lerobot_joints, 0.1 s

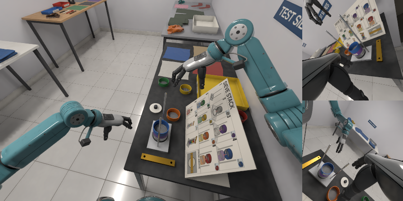R joints 61 26 -31 84 78 -96 -40, 514 -150 1105, -1 0 -100, 17 98 0, 93, tips 15 -6 125, 22 101 126, 4 102 125. L joints 26 42 -40 113 56 -64 -16, 404 149 918, 0 0 -100, -51 86 0, 96, tips 15 12 123, 21 -106 124, 4 -106 125. Torso joints 393. Base. Head 0 48. Camera 120 0 1448, 67 0 -74, 0 -100 0
{"right_j1.pos": 61.2, "right_j2.pos": 26.1, "right_j3.pos": -31.4, "right_j4.pos": 84.2, "right_j5.pos": 77.8, "right_j6.pos": -96.5, "right_j7.pos": -39.7, "right_grip.pos": 97, "right_thumb_x.pos": 15.4, "right_thumb_y.pos": -6.5, "right_thumb_z.pos": 124.8, "right_index_x.pos": 21.5, "right_index_y.pos": 101.0, "right_index_z.pos": 125.8, "right_middle_x.pos": 4.3, "right_middle_y.pos": 102.0, "right_middle_z.pos": 125.5, "left_j1.pos": 26.2, "left_j2.pos": 42.3, "left_j3.pos": -39.8, "left_j4.pos": 113.4, "left_j5.pos": 56.3, "left_j6.pos": -64.1, "left_j7.pos": -15.6, "left_grip.pos": 100, "left_thumb_x.pos": 15.2, "left_thumb_y.pos": 12.0, "left_thumb_z.pos": 123.0, "left_index_x.pos": 20.9, "left_index_y.pos": -105.5, "left_index_z.pos": 124.3, "left_middle_x.pos": 4.0, "left_middle_y.pos": -106.3, "left_middle_z.pos": 125.4, "t1.pos": 393.3, "forward.pos": 0.0, "left.pos": 0.0, "turn_left.pos": 0.0, "pan.pos": 0.0, "tilt.pos": 48.1}

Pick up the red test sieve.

{"right_j1.pos": 61.2, "right_j2.pos": 28.0, "right_j3.pos": -30.1, "right_j4.pos": 83.1, "right_j5.pos": 76.1, "right_j6.pos": -94.8, "right_j7.pos": -37.9, "right_grip.pos": 93, "right_thumb_x.pos": 14.4, "right_thumb_y.pos": -6.5, "right_thumb_z.pos": 124.8, "right_index_x.pos": 20.5, "right_index_y.pos": 101.0, "right_index_z.pos": 125.8, "right_middle_x.pos": 4.3, "right_middle_y.pos": 101.0, "right_middle_z.pos": 125.5, "left_j1.pos": 26.2, "left_j2.pos": 42.3, "left_j3.pos": -39.9, "left_j4.pos": 113.5, "left_j5.pos": 56.3, "left_j6.pos": -64.2, "left_j7.pos": -15.5, "left_grip.pos": 100, "left_thumb_x.pos": 15.1, "left_thumb_y.pos": 12.3, "left_thumb_z.pos": 123.4, "left_index_x.pos": 20.8, "left_index_y.pos": -105.2, "left_index_z.pos": 124.8, "left_middle_x.pos": 4.1, "left_middle_y.pos": -105.9, "left_middle_z.pos": 125.4, "t1.pos": 393.3, "forward.pos": 0.0, "left.pos": 0.3, "turn_left.pos": 0.0, "pan.pos": 0.0, "tilt.pos": 48.1}
